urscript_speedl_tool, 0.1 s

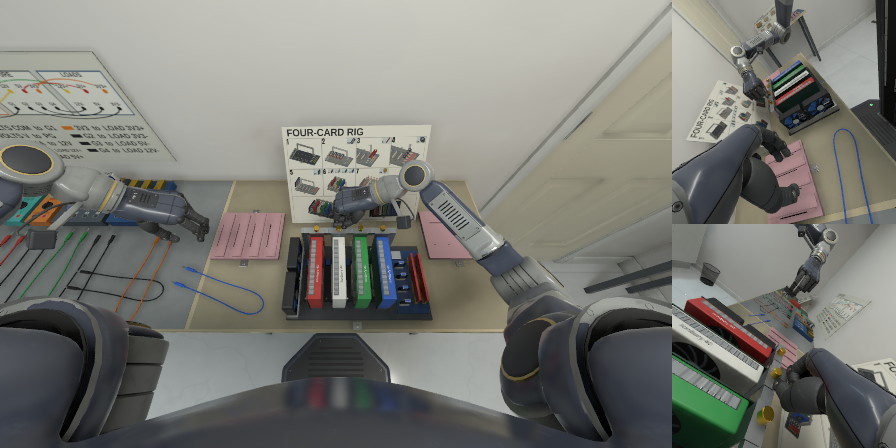R 14 524 335, -26 97 1, -97 -26 1, 0, tips 32 66 102, 20 42 63, 5 40 64, -10 37 59, -22 37 55. L -331 437 246, 0 100 0, -98 0 -18, 39, tips 15 -20 124, 23 -73 125, 7 -74 125, -10 -40 66, -21 -39 59. Base. Head 0 57. Camera 645, 0 84 54, 100 0 0

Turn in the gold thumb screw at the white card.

speedl(in_tool([-0.043, -0.030, -0.006, 0.00, 0.00, 0.00]), a=5) # right
rq_move(255) # right
set_thumb([0.000, 0.000, 0.000]) # right
set_index([0.000, 0.000, 0.000]) # right
set_middle([0.000, 0.000, 0.000]) # right
set_ring([0.000, 0.000, 0.000]) # right
set_little([0.000, 0.000, 0.000]) # right
speedl(in_tool([0.000, 0.000, 0.000, 0.00, 0.00, 0.00]), a=5) # left
rq_move(152) # left
set_thumb([0.000, 0.000, 0.000]) # left
set_index([0.000, 0.000, 0.000]) # left
set_middle([0.000, 0.000, 0.000]) # left
set_ring([0.000, 0.000, 0.000]) # left
set_little([0.000, 0.000, 0.000]) # left
set_base([0.000, 0.000, 0.00])
set_head([0.00, 0.00])
